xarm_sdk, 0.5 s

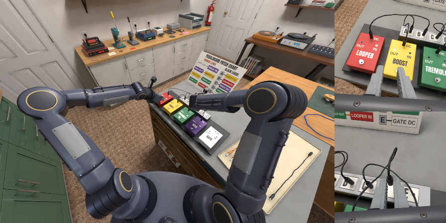R 603 -157 129, 64 -33 -70, -46 -89 0, 10. L 583 117 179, 59 -38 -71, -55 -84 0, 22. Base. Camera 50 11 687, 64 8 -77, 12 -99 0
right.set_servo_cartesian([603.2, -156.9, 128.6, -179.9, -45.7, -27.5])
right.set_gripper_position(76)
left.set_servo_cartesian([583.4, 117.3, 179.3, -179.7, -45.0, -33.2])
left.set_gripper_position(173)
base.move(0.0, 0.0, 0.0)

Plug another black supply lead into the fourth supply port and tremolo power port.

right.set_servo_cartesian([601.7, -155.4, 100.3, -179.8, -45.5, -27.5])
right.set_gripper_position(0)
left.set_servo_cartesian([586.6, 125.6, 178.5, -179.7, -45.2, -32.6])
base.move(0.3, 0.1, 0.0)
